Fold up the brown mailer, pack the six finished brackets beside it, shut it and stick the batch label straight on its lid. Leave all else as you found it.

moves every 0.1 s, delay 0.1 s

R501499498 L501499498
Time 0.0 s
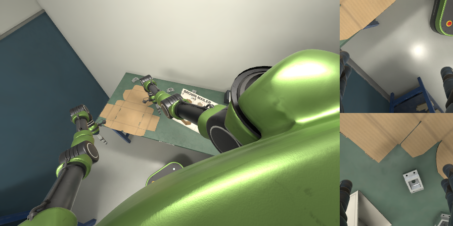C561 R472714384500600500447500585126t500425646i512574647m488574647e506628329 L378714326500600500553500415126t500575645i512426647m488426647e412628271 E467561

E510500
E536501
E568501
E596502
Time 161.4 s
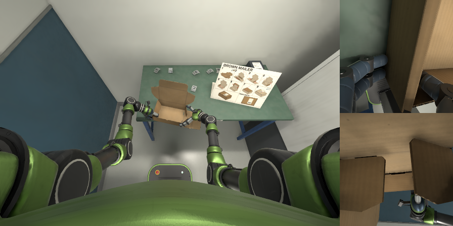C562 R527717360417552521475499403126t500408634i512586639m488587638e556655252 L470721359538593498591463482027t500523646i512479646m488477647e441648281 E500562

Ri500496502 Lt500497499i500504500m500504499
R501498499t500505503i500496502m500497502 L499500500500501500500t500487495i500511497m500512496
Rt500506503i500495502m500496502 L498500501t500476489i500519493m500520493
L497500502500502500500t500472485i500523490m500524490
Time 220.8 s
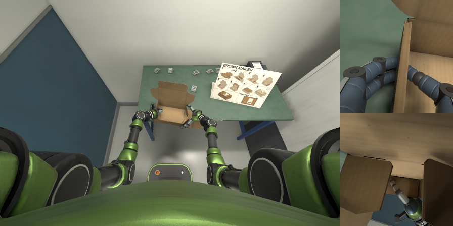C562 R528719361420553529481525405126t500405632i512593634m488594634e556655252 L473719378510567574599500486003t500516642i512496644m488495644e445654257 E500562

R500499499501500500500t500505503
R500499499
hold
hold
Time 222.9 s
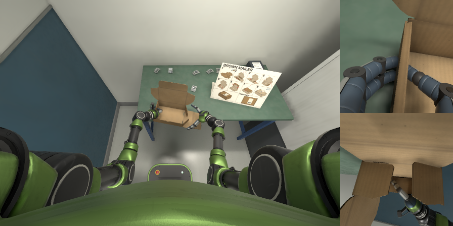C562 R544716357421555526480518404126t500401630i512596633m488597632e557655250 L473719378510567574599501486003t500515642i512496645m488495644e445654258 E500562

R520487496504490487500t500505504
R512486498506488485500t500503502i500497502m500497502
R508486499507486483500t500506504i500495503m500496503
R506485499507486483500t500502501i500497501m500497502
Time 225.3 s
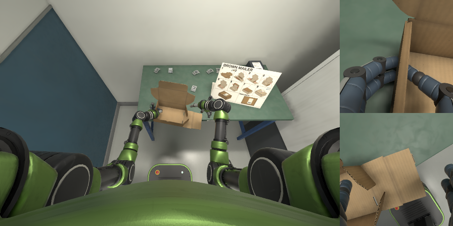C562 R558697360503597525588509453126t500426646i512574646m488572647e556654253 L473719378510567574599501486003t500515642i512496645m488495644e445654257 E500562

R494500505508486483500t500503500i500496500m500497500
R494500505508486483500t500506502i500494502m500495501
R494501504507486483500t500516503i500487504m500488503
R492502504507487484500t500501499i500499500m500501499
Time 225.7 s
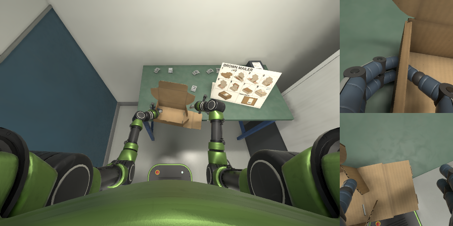C562 R556697362517592535595494469118t500433647i512569647m488567648e556655252 L473719378510567574599501486003t500515642i512496645m488495644e445654257 E500562

R488507506505490488500t500510502i500491502m500492502
R486512508503494493500t500492496i500505497m500504497
R489511507t500502500i500499500m500498500
R493506504t500514500i500490501m500489501
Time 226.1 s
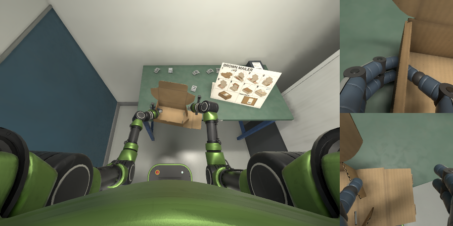C562 R553700365525587542596482479108t500438648i512563648m488562648e555655251 L474719378510567574599501486003t500515642i512496645m488495644e445654258 E500562

Rt500495499i500502499m500503499
Rt500491498i500504498
Rt500487497
hold
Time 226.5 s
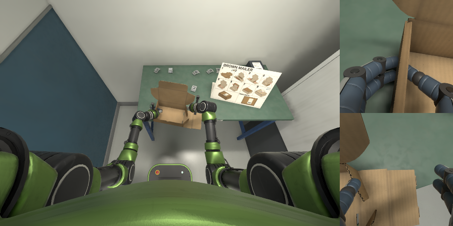C562 R552701366525587542596482479111t500435647i512564648m488563648e555655252 L473719378510567574599501486003t500515642i512496645m488495644e445654257 E500562

Rm500502499
Li500517491m500520488
R501500499
hold
hold
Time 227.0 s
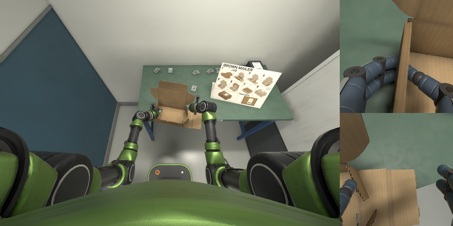C562 R552701366525587542596482479117t500432645i512566647m488566647e555655252 L474719378510567574599501486003t500515642i512496645m488495644e445654257 E500562

hold
R500503499
R499507499
R499509499
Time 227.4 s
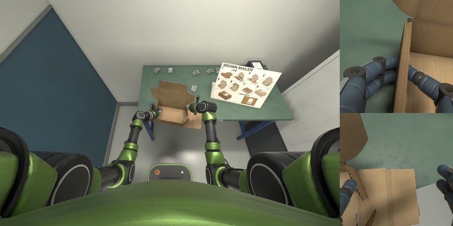C562 R552702366525587542596482479117t500432645i512566647m488566646e555655252 L473719378510567574599501486003t500515642i512496645m488495644e445654257 E500562

R499509499500500499500
R501508499500500498500
R502507498500500497500
R502508497499500497500
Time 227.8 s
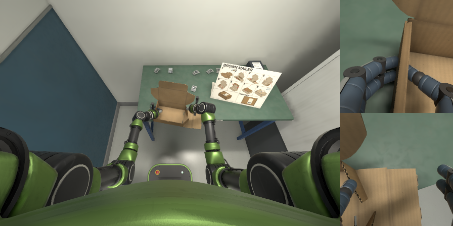C562 R552704366526587543596481479117t500432645i512566647m488566646e555655252 L474719378510567574599501486003t500516642i512496645m488495644e445654257 E500562

R502509497499500496500
R503511496
R503512496498500495500t500501501
R503513495
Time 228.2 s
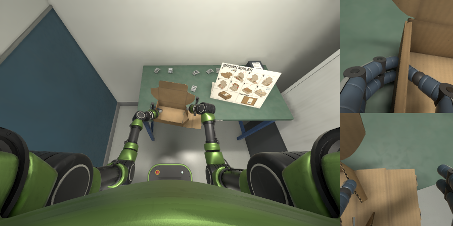C562 R552705366527586544596481479117t500432645i512566647m488566646e555655252 L474719379510567574599501486003t500516642i512496645m488495644e445654258 E500562

R502514494
R502515493497500494500
R502515494t500501501
R502515495497500493500
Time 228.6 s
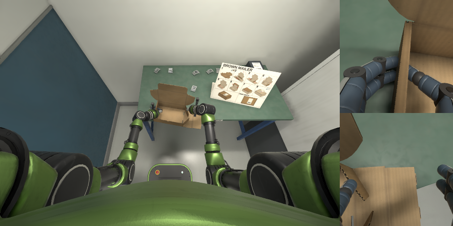C562 R552705366527586544596480479117t500433645i512566647m488566646e555655252 L474719379510567574599501486003t500516642i512496645m488495644e445654259 E500562

R502515495
hold
hold
R503515497
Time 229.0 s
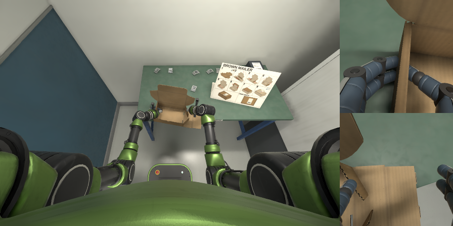C562 R552706365527585544596480479117t500432645i512566647m488566646e555655251 L474719379510567574599501486003t500516642i512496645m488495644e446654259 E500562

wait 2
R502514497 L500502501
R502513497496500494500 L500504501
R502512497496500495500 L501506502
R502511498t500502502 L501506502
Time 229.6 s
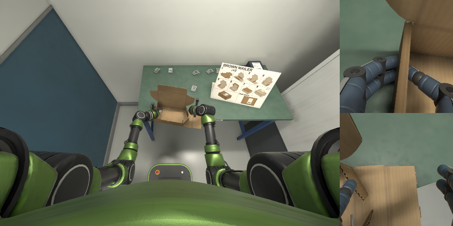C562 R552706365527586544596481479117t500432645i512566647m488566646e555655251 L474719379510567574599500486003t500516642i512496645m488495644e446654259 E500562

R502510498497500496500 L501507503
R502509498 L501509503
Rt500503501 L501511503
R502509499497500496500 L501512504i500518490m500517491
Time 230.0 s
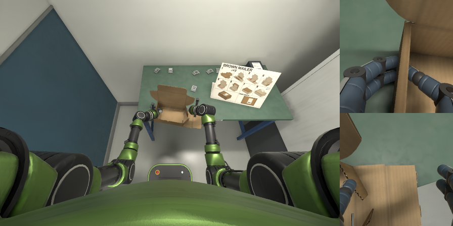C562 R552706365526586544596481479118t500431646i512566647m488566646e555655252 L474720380510566574599500486003t500515642i512496644m488495644e446654260 E500562

Rt500504501
hold
hold
hold
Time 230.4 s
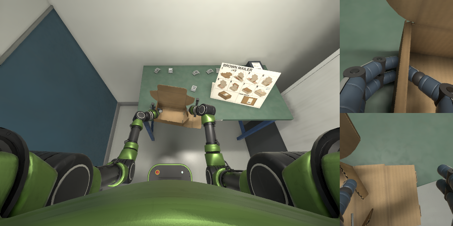C562 R552706365527586544596481479117t500432646i512566647m488566646e555655252 L474720380510566575599500486003t500515642i512496644m488495643e446654261 E500562

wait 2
Rt500503500
hold
Rt500503500
hold
Rt500503501
hold
L501512504
L501514504
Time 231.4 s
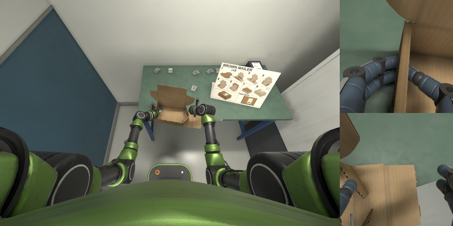C562 R552706365527586543596481479116t500433645i512566647m488566646e555655252 L474720380510566575599500486003t500515642i512496644m488495643e446654261 E500562

Rt500503502 L501515504
L501516505
L501517505
L501519505
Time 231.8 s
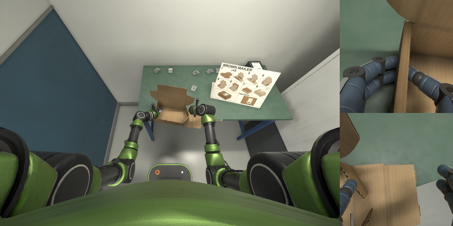C562 R552706365527586544596481479116t500433646i512566647m488566646e555655252 L474720381510566575599500486003t500515641i512496644m488495644e446654262 E500562

L501519505
hold
L501518505
hold
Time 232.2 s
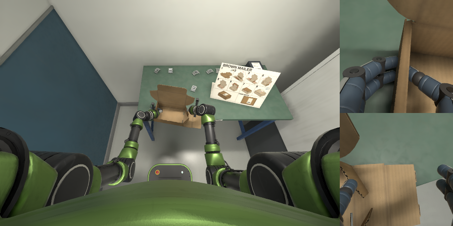C562 R552706366527586544596481479116t500433646i512566647m488566646e555655253 L474721381510567574599500486003t500515641i512496644m488495644e446654263 E500562

hold
Rt500502501
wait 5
Rt500502500
hold
hold
hold
L501517504502500500500
L501517504504499499500
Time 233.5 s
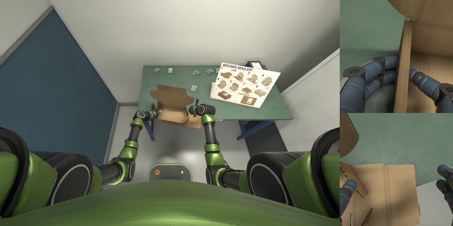C562 R552706366527586543596481479117t500433645i512566647m488566646e555655253 L474721381510567574599500486003t500515641i512496644m488495644e446654263 E500562

L501518504505499499500
Rt500502501 L501518504507500499500
L501518504508500499500
L501519504510500499500
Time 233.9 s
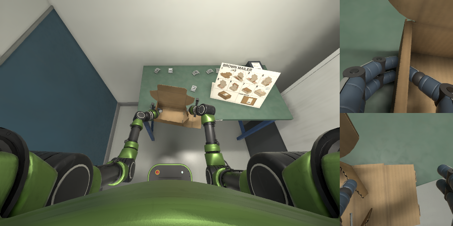C562 R552706366527586543596480479117t500433645i512566647m488566646e555655253 L474721381511565575599499486003t500515641i512496644m488495644e445654263 E500562

L501519503511499498500
L501521503510497495500
Rt500502501
Rt500501501
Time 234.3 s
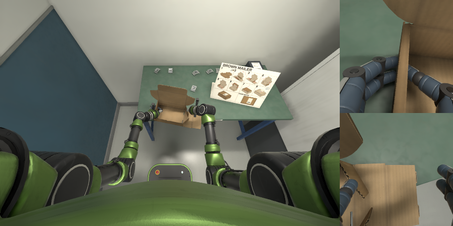C562 R552705365527586544596481480115t500434645i512566647m488566646e555655253 L474719383512559580599502483003t500516642i512496644m488495644e446654263 E500562

L498525497504496496500
Rt500500501
L498526496
hold
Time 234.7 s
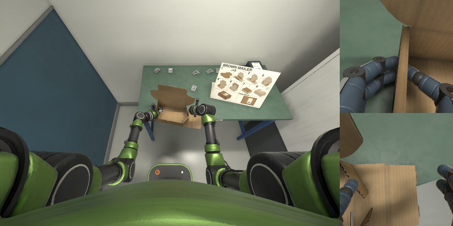C562 R552705365526586544596481480115t500434646i512566647m488566646e555655253 L474719383513558581598502483003t500516642i512496644m488495644e445654263 E500562

hold
Rt500499500 L499523497502496497500
L499519497502497497500
L499515498502497497500
L499511498503498497500
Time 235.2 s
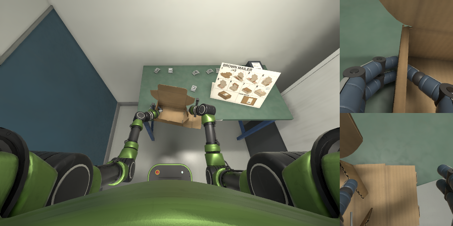C562 R552705365526586543596481480116t500433646i512566647m488566646e555655252 L474719383512560579598503482003t500516642i512496645m488495644e445654262 E500562

hold
L500509498t500483493i500514493m500513494
Lt500494498i500505498m500504498
Lt500501500i500499500m500499500
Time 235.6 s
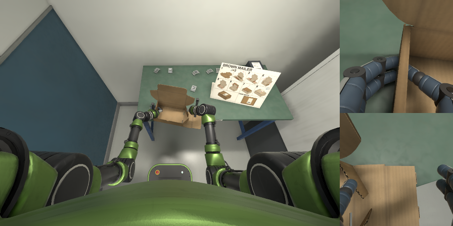C562 R552706365526586543596481480117t500433646i512566647m488566646e555655251 L474720382512561578599501484004t500517642i512496645m488495644e445654261 E500562

Lt500502500i500498500m500498500
Lt500502500i500496500m500497500
Lt500502500i500496500m500496500
Lt500502500m500497500
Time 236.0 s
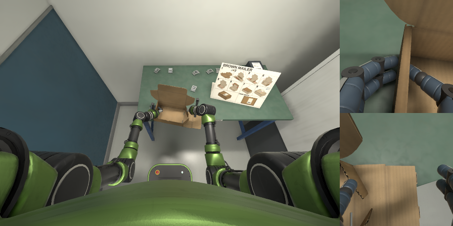C562 R552706365526586543596481480117t500433646i512566647m488566646e555655251 L474720382512561578599501485010t500520643i512493645m488493644e445654261 E500562

hold
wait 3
Rt500499500
hold
hold
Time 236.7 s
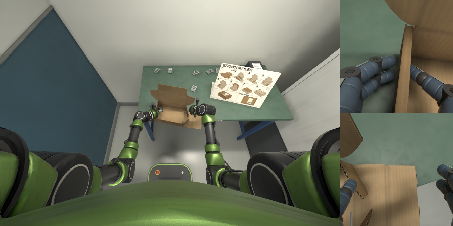C562 R552706365526586543596481480117t500433646i512566647m488566646e555655251 L474720382511561578599501485014t500521643i512491645m488491644e445654261 E500562

hold
hold
Rt500501500 Lt500507501i500486501m500487501
Lt500510502i500484501m500486502
Lt500508502i500486501m500487502
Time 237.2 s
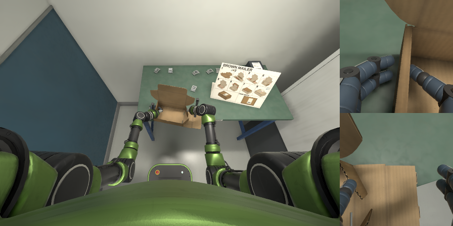C562 R552706365526586543596481480117t500432645i512566647m488566646e555655251 L474720382511561578599501485022t500524643i512485645m488485645e445654261 E500562

Lt500503502m500492501
Lt500498501i500497501
Li500498501
hold
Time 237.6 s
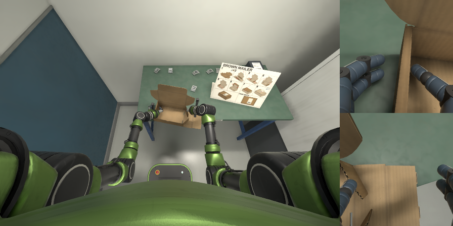C562 R552706365526586543596481480117t500433645i512566647m488566646e555655251 L474720382511561578599501485037t500529645i512475646m488475646e445654261 E500562

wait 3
L501507498505500499500t500498499i500502499m500501500
L501505499504500500500t500492498i500507498m500505499
Rt500500501 L501504499503500500500t500497499i500503499m500502499
L501502500t500491498i500507499m500507499
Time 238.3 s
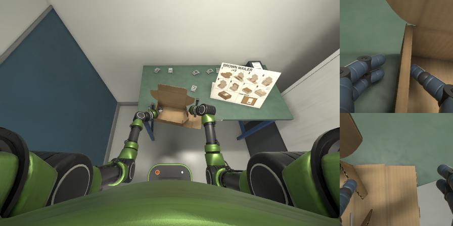C562 R552706364526586543596481480116t500433645i512566647m488566646e555655251 L474720382511562578599501486028t500523644i512478646m488477646e445654261 E500562

Lt500502501i500498501m500499501
hold
L500502500503500499500t500505502
hold
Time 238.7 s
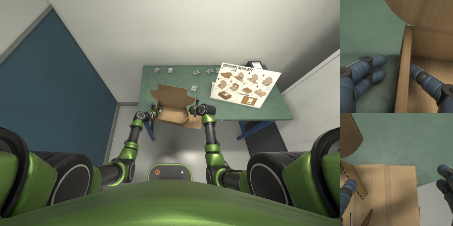C562 R552706364526586543596481480117t500433646i512566647m488566646e555655251 L474719382511561578599501485029t500524645i512478646m488477646e445654260 E500562

hold
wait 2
L500501500502500500500
L500499500501500500500
L500497500
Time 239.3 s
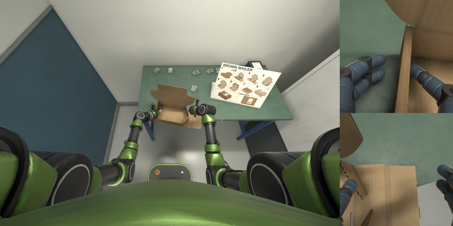C562 R552706364526586543596481480117t500433646i512566647m488566646e555655251 L474719381511562578599501486032t500526646i512477646m488477647e445654260 E500562

L500495500500500500500
R501506499499502497500 Lt500499499
R500504499499502498500
R500501500499502499500 Lt500498499
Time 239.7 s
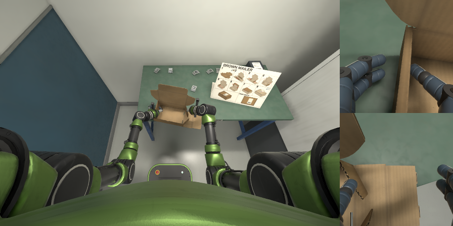C562 R552706364526586543596481480116t500433646i512566647m488566646e555655251 L474718381511562578599501486033t500527646i512477646m488477647e445654259 E500562

R500498500500502500500 Lt500498500
R500494501500502500500 L500499500t500498500
R499489501 Lt500498500
R499485501500501500500 Lt500498500
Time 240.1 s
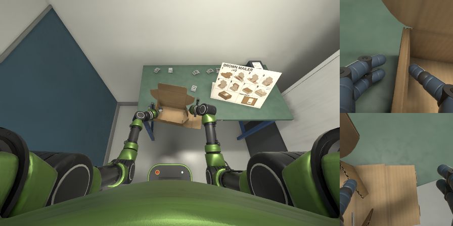C562 R552704364526587542596483478117t500432646i512566647m488566646e555655249 L474718381511562578599501486032t500526645i512477646m488477647e445654258 E500562

R499485501 Lt500498500
R500489501
hold
hold
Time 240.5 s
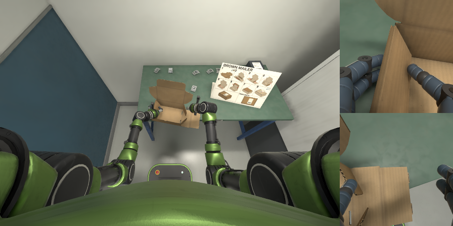C562 R552700364526587542596483477117t500433646i512566647m488566646e555655250 L474718381511562578599501486031t500524645i512477646m488476647e445654258 E500562

hold
R504498497t500498499i500503500m500503500
R507498495t500495499i500505500m500505500 Lt500501500
R510497494i500505500
R511497493t500496500m500503500
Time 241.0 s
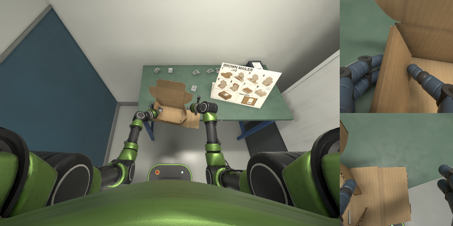C562 R553699364526587542596483477121t500431645i512569647m488569646e555655250 L474718381511562578599501486031t500524645i512477646m488476647e445654258 E500562

R512497493t500496500i500503500m500503500
R511498493i500503500m500503500
R509499494499502503500t500496499i500504499m500504499
R505501495498505506500m500503499
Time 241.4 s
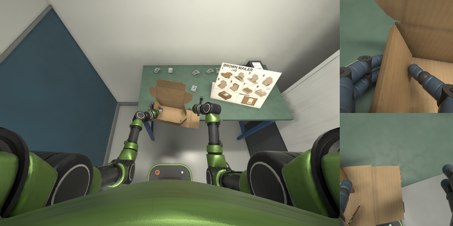C562 R557699362526587542596483477126t500425645i512574646m488574646e555655248 L474718381511562578599501486032t500525646i512477646m488476647e445654258 E500562

R501503496496509511500t500496498i500504498m500504498
R498505497494511514500t500496497i500505497m500504497 Lt500499500
R495506498493513516500t500496498m500504498
R495507497493513517500t500497498i500503498m500504498
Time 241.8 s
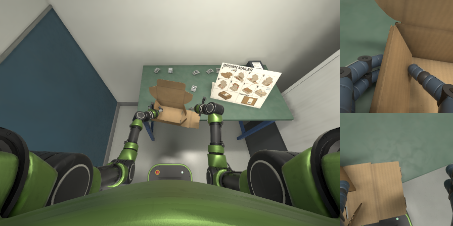C562 R558700360519591537595492470126t500421643i512578645m488578644e555655249 L474718381511562578599501486032t500525646i512477646m488476647e445654258 E500562

R494507497493514518500t500497498i500503498m500504498
R494507496493513518500t500496497i500504497m500504497
R494507496493513518500
R493507496493513518500t500496497i500505497m500504497
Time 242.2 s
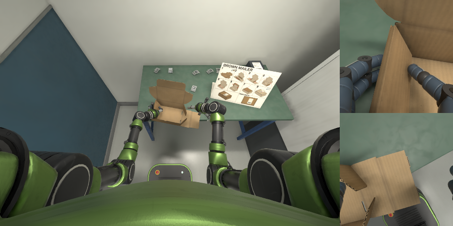C562 R555702359505596527589508455126t500417641i512582642m488582642e556655251 L474718381511562578599501486031t500525646i512477646m488476647e445654258 E500562

R493507497493514518500
R493507497493514518500t500496497i500504497m500504497
R493507496493514517500t500497498m500503498
R493507496493514517500t500496497i500504497m500504497
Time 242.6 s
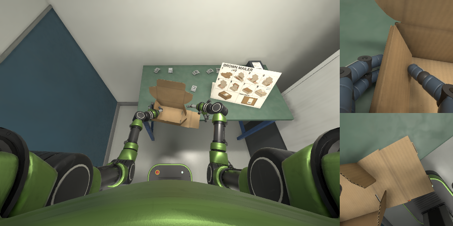C562 R552705358485597519575523438126t500412637i512587639m488586639e556655252 L474718381511562578599501486032t500525646i512477646m488476647e445654258 E500562

R493507495493513518500
R493507495493513518500t500496497i500504497m500504497
R493507495493513518500
R492508496493514517500t500496497i500505497m500505497
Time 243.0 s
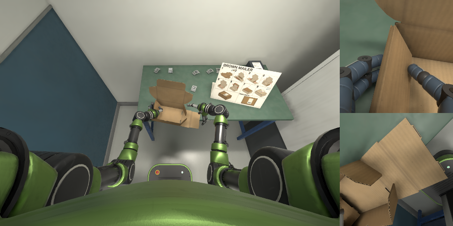C562 R550707357470594515561531427126t500409635i512590636m488590636e557655252 L474718381511562578599501486032t500525646i512477646m488476647e445654258 E500562

R492508496493514517500
R492507495493514518500t500495497i500505497m500505497 Lt500500499
R492507495494513518500
R492507496494513518500t500495497i500503498m500504498
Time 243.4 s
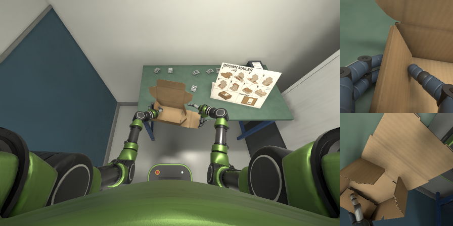C562 R547710356453587514540535415126t500406633i512595633m488595633e556655251 L474718381511562578599501486032t500525645i512477646m488476647e445654258 E500562

R491507498493514517500t500497498
R490506499493514517500t500497498i500503498m500503498
R489505501493514517500 Lt500500501
R488505503493513518500t500497498i500504498m500502499
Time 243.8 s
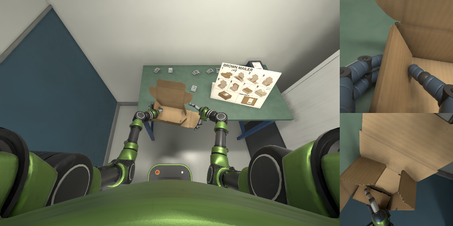C562 R543712355438577516519534408126t500401630i512597632m488599631e556655250 L474718381511562578599501486032t500525645i512477646m488476647e445654258 E500562

R487504505493513518500i500503498m500502499
R487505505493513518500t500498498i500503498m500503498 Lt500499500
R488504505494514517500
R488504505494514517500t500499499
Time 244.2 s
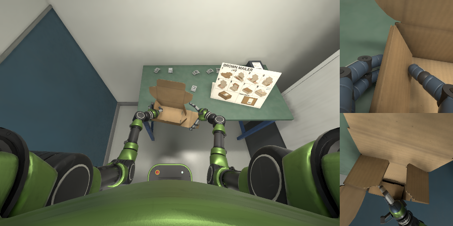C562 R539714357426563521497528404126t500398628i512601630m488601630e556655250 L474718381511562578599501486032t500526646i512477646m488476647e445654258 E500562

R486504505495511514500
R484504504496508510500 Lt500499500
R483504504
R482504504
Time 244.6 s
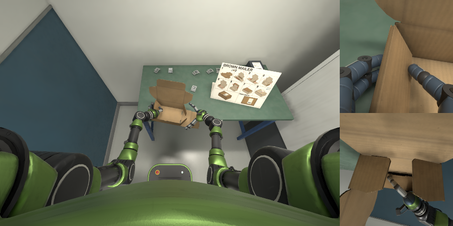C562 R534715359419551528480520404126t500399628i512602629m488602629e556655250 L474718381511562578599501486032t500525646i512476646m488476647e445654258 E500562

R481505503
R481504503 Lt500499500
R481504503
R483504503
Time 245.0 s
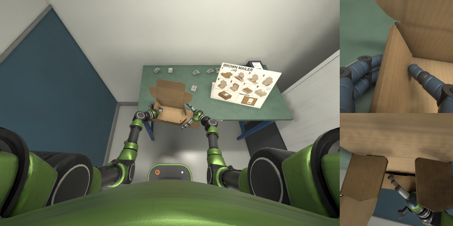C562 R528717361418550529478519404126t500399628i512602629m488602629e556655251 L474718381511562578599501486032t500525646i512476646m488476647e445654258 E500562

R488503502
hold
hold
Rt500501500
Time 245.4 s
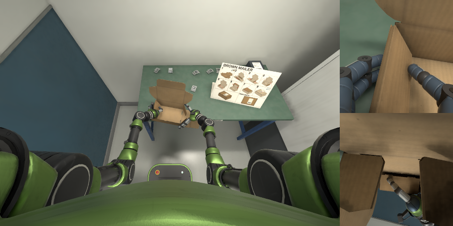C562 R523718362419550529478519404126t500399628i512602629m488602629e556655252 L474718381511562578599501486032t500525646i512476646m488476647e445654258 E500562

Rt500503503i500498502m500498502
Rt500503502i500496502m500496502
Rt500504503i500497502m500497502
Rt500504503 Lt500499499
Rt500505504i500498502m500498502
Rt500505503
